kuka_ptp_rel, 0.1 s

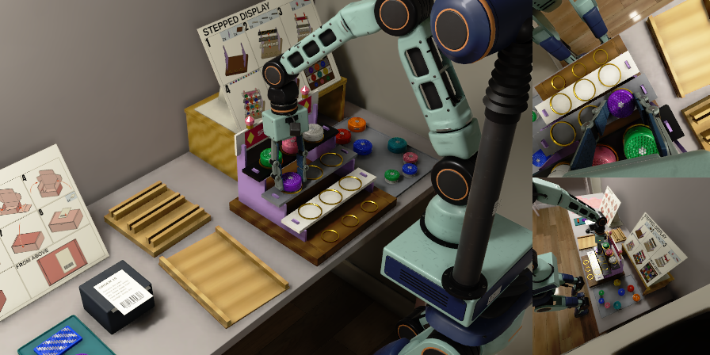R joints -3 25 8 108 1 55 24, 441 86 139, -16 5 -99, 25 97 0, 53. Torso joints 346. Base. Camera -510 1113 1206, 56 -56 -61, -71 -70 -1

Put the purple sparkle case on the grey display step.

PTP_REL {A1 0.06, A2 0.13, A3 -0.03, A4 -0.10, A5 0.02, A6 0.03, A7 -0.06}
GRIP(63.5)
